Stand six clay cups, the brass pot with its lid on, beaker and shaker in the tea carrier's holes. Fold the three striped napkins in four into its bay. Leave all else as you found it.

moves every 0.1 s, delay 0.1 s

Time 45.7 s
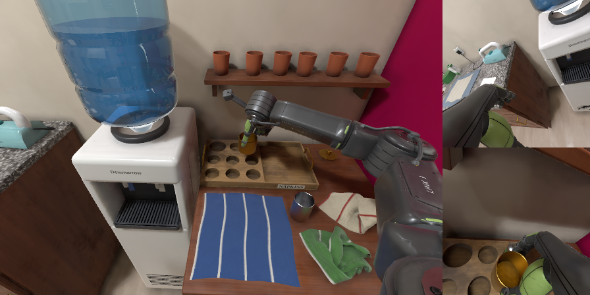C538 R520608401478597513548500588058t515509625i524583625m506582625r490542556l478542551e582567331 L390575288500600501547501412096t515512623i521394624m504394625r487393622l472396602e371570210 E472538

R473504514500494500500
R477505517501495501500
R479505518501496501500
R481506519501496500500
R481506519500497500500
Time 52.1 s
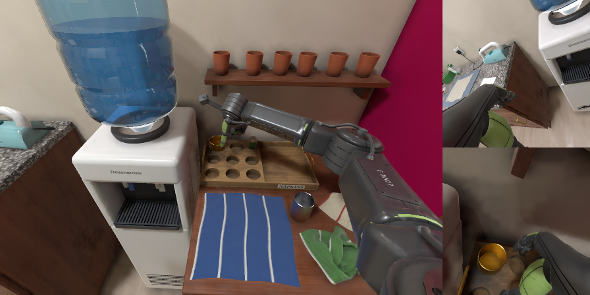C538 R510613406480598509539499592068t515506625i524589626m506589625r490540566l478539559e574569334 L390575288500600501547501412096t515512623i521394624m504394625r487393622l472396602e371570210 E472538

R532493482498504499500t500502500i500499500m500498500
R536495488499504499500t500509500i499495500m500495499r500500498l501501499
R539497493499504499500t500503500i500495500m500495500r500499500l501500500
R541499497499504499500t500502500i500496500r500500501
R541499498499504499500t500504500i500497500m500496500r500501500
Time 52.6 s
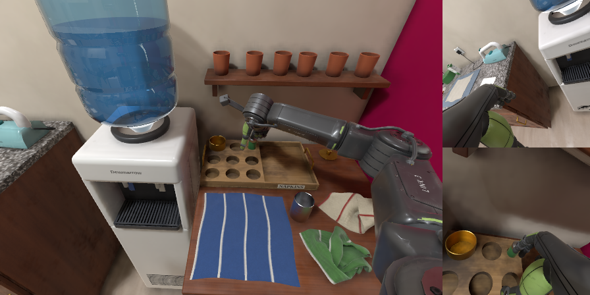C538 R527611401482598509545500589059t515511625i524584626m506584625r490540566l479539559e589566327 L390575288500600501547501412096t515512623i521394624m504394625r487393622l472396602e371570210 E472538

R541498498500504500500t500499500i500499500m500499500r500501500
R541498498500504500500t500504500i500497500m500497500
R542498498500504499500t500499500i500499500m500499500
R542498499500504499500t500505500i500498500m500497500
R542498499499505500500t500500499m500499500
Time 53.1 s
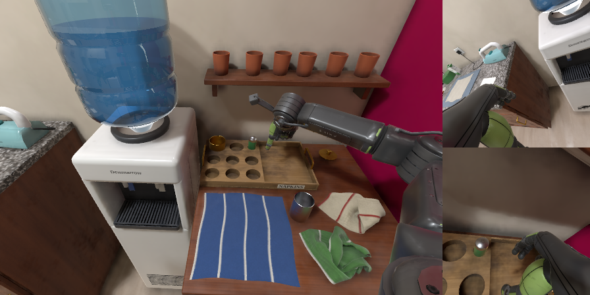C538 R549610400484598510552500585053t515513625i524581626m506581625r490541566l479539559e600563318 L390575288500600501547501412096t515512623i521394624m504394625r487393622l472396602e371570211 E472538

R541499498499505500500t500501500i500498500
R541499498500504499500
R541498498500504499500t500501500i500498500m500499500
R541497498500505500500t500504500m500498500
R541498498500505500500t500501500m500499500
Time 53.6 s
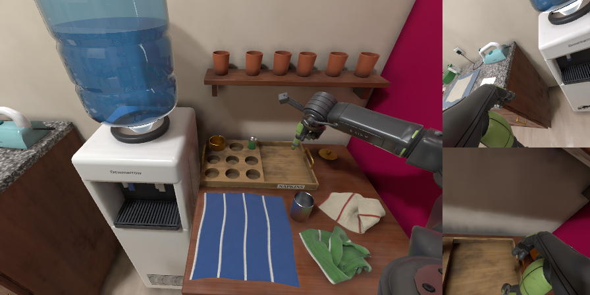C538 R572610400485598510559500581050t515515625i524579626m506579625r490541566l479539559e609560310 L390575288500600501547501412096t515512623i521394624m504394625r487393622l472396602e371570211 E472538

R541500500500504499500t500505500i500497500m500498500
R540501503500504499500t500501500m500498500
R537504507500504500500t500504500
R534508511500504500500t500501500i500498500m500498500
R532511516500504499500t500504500i500497500
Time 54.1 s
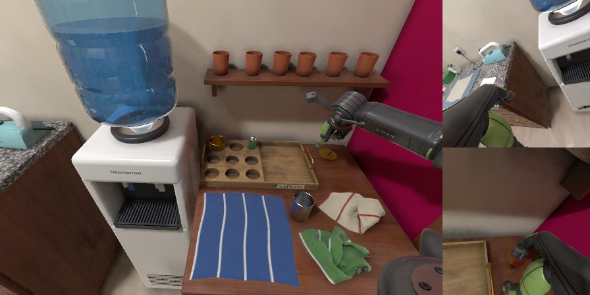C538 R593612402486598511565501576042t516519625i524576626m506576625r490541566l479539559e611559306 L390575288499600501547501412096t515512623i521394624m504394625r487393622l472396602e371570211 E472538

R530513519500503499500t499501500i500498500
R525515518501503500500t500505499i500497499m500498499
R520517516501503500500t499500500i500499500m500498500
R515516511t500499500
R509514507
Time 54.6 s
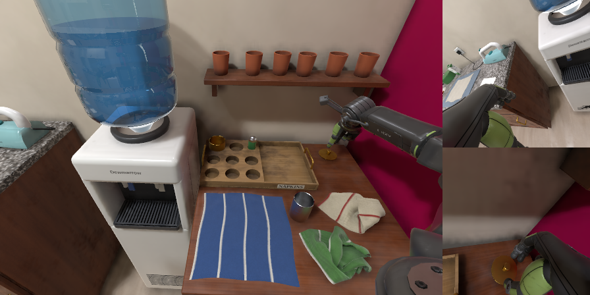C538 R607621412487598511569501572036t515522624i523573625m506574625r490541566l479539559e606563313 L390575288499600501547501412096t515512623i521394624m504394625r487393622l472396602e371570211 E472538

R505511503
R501507501
R500503499
hold
hold
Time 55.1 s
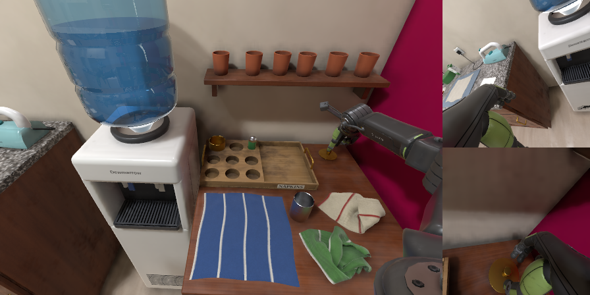C538 R609626414487598512569501572038t515521624i524573626m506573625r490541566l479539559e604565314 L390575288499600501547501412096t515512623i521394624m504394625r487393622l472396602e371570211 E472538

hold
R500497499
hold
R500498499
R499500499
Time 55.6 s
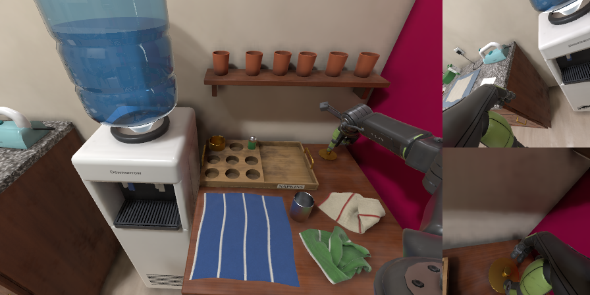C538 R609626414487598512569500572038t515521624i524573626m506573625r490541566l479539559e604565314 L390575288499600501547501412096t515512623i521394624m504394625r487393622l472396602e371570211 E472538

R499501499m500499500
R499503499
R499505499t500502500i500499500
R499506500t500507499i500496499m500498499r500500499l500500499
R500507500t500502500i500499500m500499500r500499500l500500501
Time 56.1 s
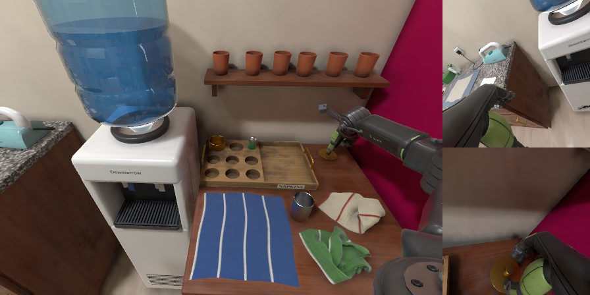C538 R609629414487598512569500572034t515523624i523571625m506572625r490541566l479539559e604566315 L390575288499600501547501412096t515512623i521394624m504394625r487393622l472396602e371570211 E472538

R500506499t501508498i500496499m500496499r500500499l500500499
R500505498t500499500i500501500m500501500r500500501l500500501
R500503499t500506499i500497500m500498500r500500499l500500499
Rt499496501i500501501m500500501r500500501l500500501
R499499499
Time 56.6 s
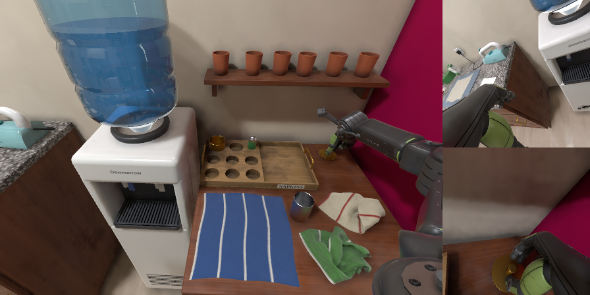C538 R609632414487598512569500572027t515528624i524569625m506570625r490540565l479539559e603567315 L390575288499600501547501412096t515512623i521394624m504394625r487393622l472396602e371570211 E472538

Rt500496501i500501500
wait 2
Rt500505500i500495500m500495500
Rt500506500
Ri500495500m500495500
Rt500505500i500495500m500495500
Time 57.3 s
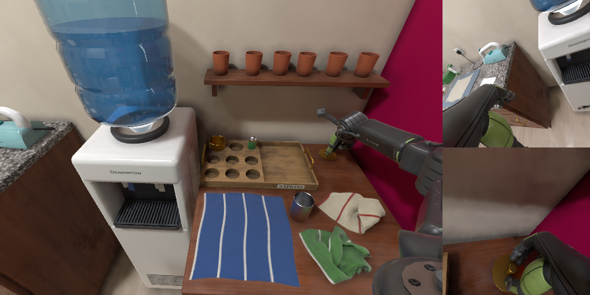C538 R609632414487598512569500572022t515528624i524566625m506566625r490540566l479539560e603567315 L390575288499600501547501412096t515512623i521394624m504394625r487393622l472396602e371570211 E472538

Rt500504500i500495500m500495500
Rt500504500i500495500m500495500
Rt500504500i500495500m500495500
Rt500501500i500499500m500495500
Rt500502499i500498499m500499499
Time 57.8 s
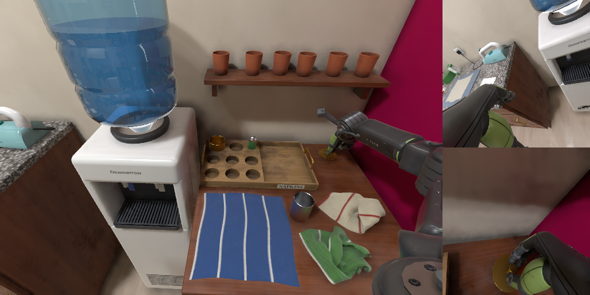C538 R609632414487598512569500572012t515533625i524560626m506559626r490540566l479539560e603567315 L390575288499600501547501412096t515512623i521394624m504394625r487393622l472396602e371570211 E472538

Rt501508497i499496498m500498498r500500499l500500499
Rt501512496i499494498m500496497r500500497l501500497
hold
Rr500500497l501501497
Rr500500497l501500497
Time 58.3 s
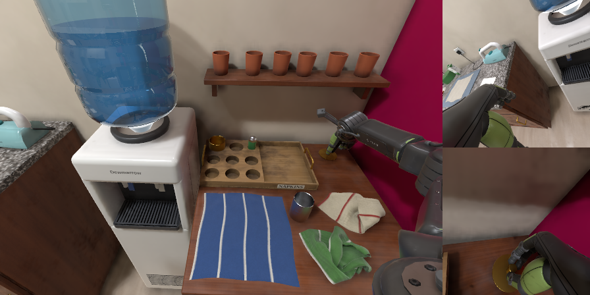C538 R609632414487598512569500572009t515534624i524559625m506558625r490540564l479539557e603567315 L390575288499600501547501412096t515512623i521394624m504394625r487393622l472396602e371570211 E472538

Rt501511497i499494498r500500497l500500498
Rr500500497l500500498
Rr500500497l500500498
R500497498t501511497i498493498l500501498
R500494498t501512497m500495499r500501498l500501498
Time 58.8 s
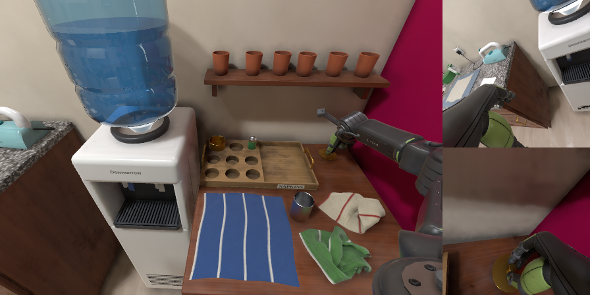C538 R609632414487598512569500572009t515534624i524559625m506558625r490540559l479539553e603567315 L390575288499600501547501412096t515512623i521394624m504394625r487393622l472396602e371570211 E472538

R500490497
R499484497t502512496r499501498l500501499
R499479495m499495497l500501499
R496475492t502514495i499492497m499494497r500501499
R493473489500498500500r500502499l500501499
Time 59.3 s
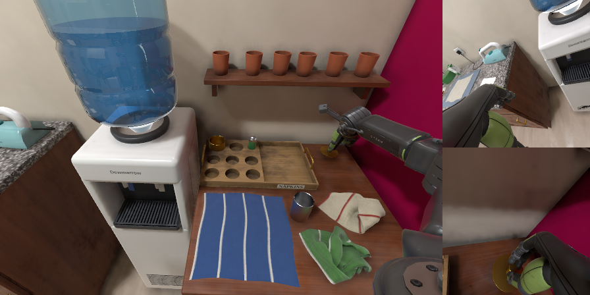C538 R608625413487598512569500572009t515535624i524559626m506557625r490541557l478541551e606564312 L390575288499600501547501412096t515512623i521394624m504394625r487393622l472396602e371570210 E472538

R488473485500496500500m500495498
R484474482500496500500
R479476480500495500500
R474479481500494500500
R470484485500493500500
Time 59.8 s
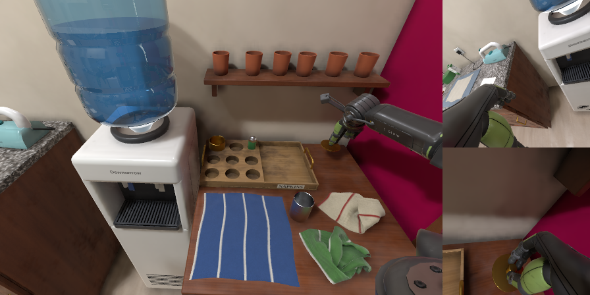C538 R600612404487599511564500577008t515535624i524559625m506557625r490543556l478542551e612558305 L390575288499600501547501412096t515512623i521394624m504394625r487393622l472396602e371570211 E472538

R467489490500493500500
R463494495500493500500
R460497497499493500500
R458498498499493500500
R459497498500493500500
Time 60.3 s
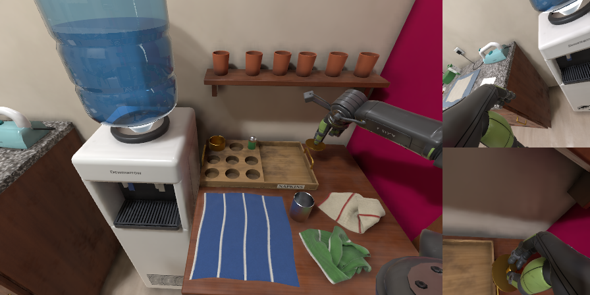C538 R581609401486599509554500584008t515535624i524559625m506557625r490543556l478542551e610559307 L390575288499600501547501412096t515512623i521394624m504394625r487393622l472396602e371570211 E472538

R460498498500493501500
R460498498500493501500e491501513
R460498498500493500500e488502514
R459497498501493500500
R459499497500493500500
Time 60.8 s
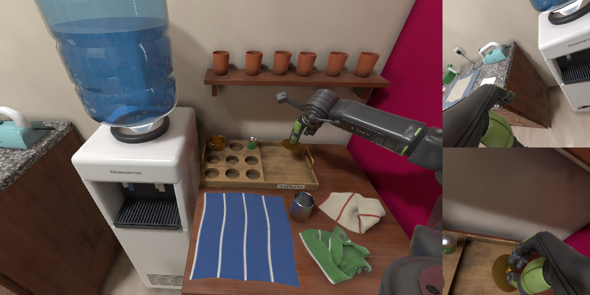C538 R559608400485599507542500591008t515535624i524559625m506557625r490543556l478542551e604561314 L390575288499600501547501412096t515512623i521394624m504394625r487393622l472396602e371570211 E472538

R460497498500493500500
R460497498500493500500
R460498498500493500500
R460498498500493500500
R460498498500493500500
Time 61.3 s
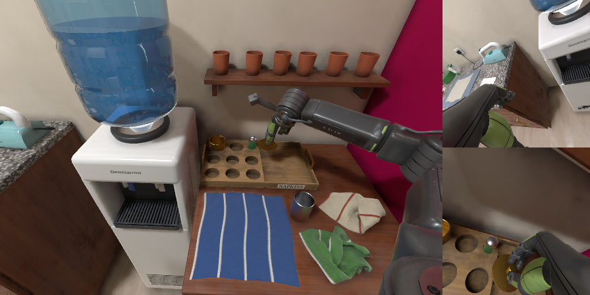C538 R537608399484599505530500595008t515535624i524559625m506557625r490543556l478542551e595564323 L390575288499600501547501412096t515512623i521394624m504394625r487393622l472396602e371570211 E472538

R461498499500493500500
R462499501501494500500
R465500504501495500500
R469501508500495500500
R473502513
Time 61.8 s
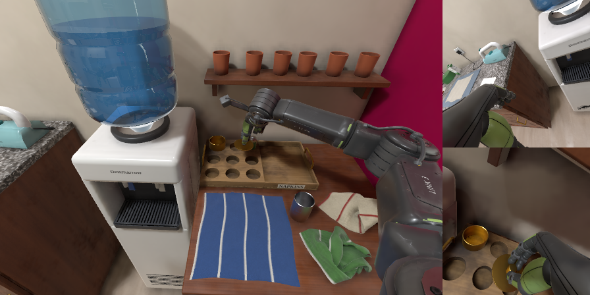C538 R517609401484599503519500598008t515535624i524559625m506557625r490543556l478542551e583567331 L390575288500600501547501412096t515512623i521394624m504394625r487393622l472396602e371570211 E472538

R476503517500498501500
R478504520t501513496i498491497
R479504520501499500500
R479504520501499500500
R481504519501499500500
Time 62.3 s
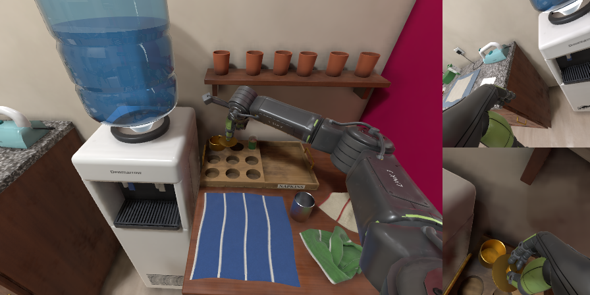C538 R505611411483599502515500599008t515535624i524559625m506557625r490543556l478542551e567569336 L390575288500600501547501412096t515512623i521394624m504394625r487393622l472396602e371570210 E472538

R483504517
R487504514
R492504510
R496504507
R498502504
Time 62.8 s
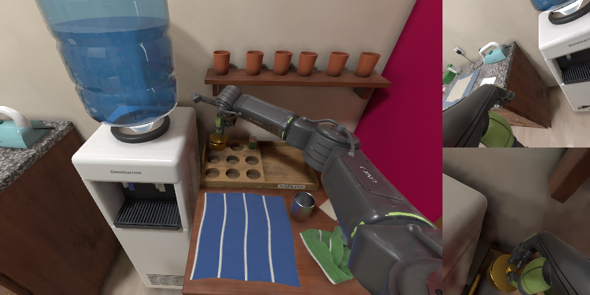C538 R497615419483599503515500599008t515535624i524559625m506557625r490543556l478542551e557569338 L390575288500600501547501412096t515512623i521394624m504394625r487393622l472396602e371570210 E472538

R499501502
hold
hold
hold
hold
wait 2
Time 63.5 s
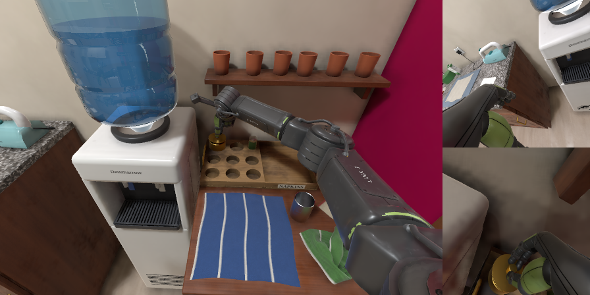C538 R497616420483599503515500599008t515535624i524559625m506557625r490543556l478542551e556569338 L390575288500600501547501412096t515512623i521394624m504394625r487393622l472396602e371570210 E472538

R501499499
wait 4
R501499499
R501500499
R501501499
R501502499
R501502499
R501502499
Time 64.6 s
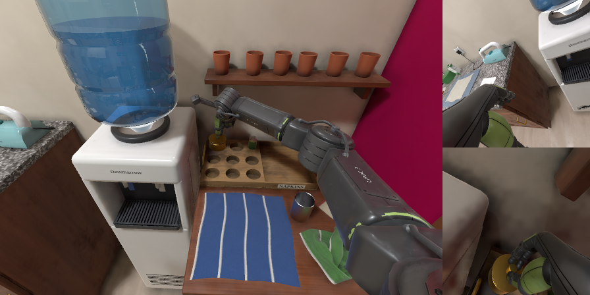C538 R497617420483598503515500599008t515535624i524559625m506557625r490543556l478542551e556570338 L390575288500600501547501412096t515512623i521394624m504394625r487393622l472396602e371570210 E472538

R501502499m500497499
R501503499
R501504500
R501499500
hold
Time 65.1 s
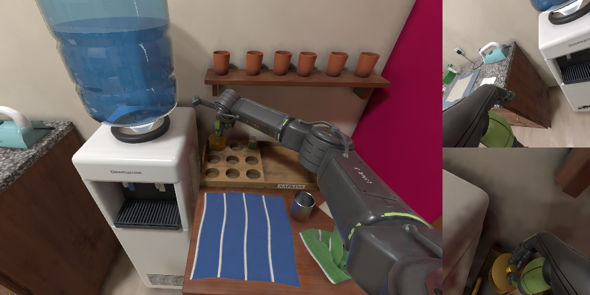C538 R497617420483598503515499599009t515534624i524558625m506557625r490543556l478542551e556570339 L390575288500600501547501412096t515512623i521394624m504394625r487393622l472396602e371570211 E472538

hold
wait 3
R500499499
hold
hold
R501499498
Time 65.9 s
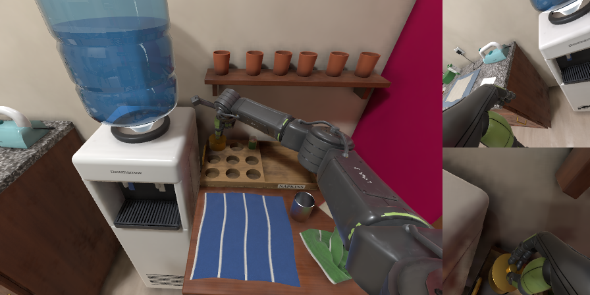C538 R497617420483599503515500599009t515534624i524558625m506557625r490543556l478542551e556570338 L390575288500600501547501412096t515512623i521394624m504394625r487393622l472396602e371570211 E472538

hold
hold
R501500498
hold
R501501499
